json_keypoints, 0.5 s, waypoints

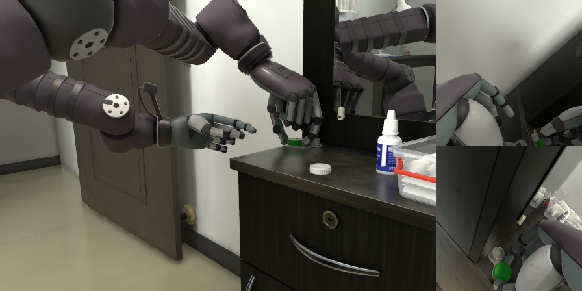R 771 -398 638, 20 0 -98, -1 -100 0, 12, tips 16 23 139, 15 61 140, 7 37 66, -9 36 58, -23 36 52. L 767 -293 644, 10 -99 -12, -99 -10 0, 22, tips 15 -15 140, 15 -69 141, 6 -35 80, -9 -32 70, -22 -32 63. Camera 92 -680 789, 81 54 -21, 55 -84 -4
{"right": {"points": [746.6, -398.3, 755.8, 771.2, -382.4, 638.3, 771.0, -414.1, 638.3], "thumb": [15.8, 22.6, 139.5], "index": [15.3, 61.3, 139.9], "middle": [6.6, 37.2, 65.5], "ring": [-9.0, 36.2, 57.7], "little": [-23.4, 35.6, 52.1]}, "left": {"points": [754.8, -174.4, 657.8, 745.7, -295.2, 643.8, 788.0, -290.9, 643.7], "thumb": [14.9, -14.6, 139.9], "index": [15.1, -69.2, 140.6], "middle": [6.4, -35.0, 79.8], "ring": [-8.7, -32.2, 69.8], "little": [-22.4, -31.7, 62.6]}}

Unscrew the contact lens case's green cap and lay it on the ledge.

{"right": {"points": [746.7, -398.4, 755.2, 771.2, -388.2, 637.8, 771.1, -408.2, 637.7], "thumb": [16.3, 39.1, 135.5], "index": [17.0, 45.7, 134.7], "middle": [6.6, 37.4, 65.9], "ring": [-9.0, 36.2, 57.6], "little": [-23.4, 35.6, 52.0]}, "left": {"points": [763.8, -273.7, 647.2, 752.4, -394.2, 633.1, 794.6, -390.7, 632.9], "thumb": [15.1, -14.6, 140.0], "index": [15.1, -69.6, 141.2], "middle": [5.9, -34.9, 79.7], "ring": [-8.7, -32.2, 69.9], "little": [-22.3, -31.7, 62.7]}}
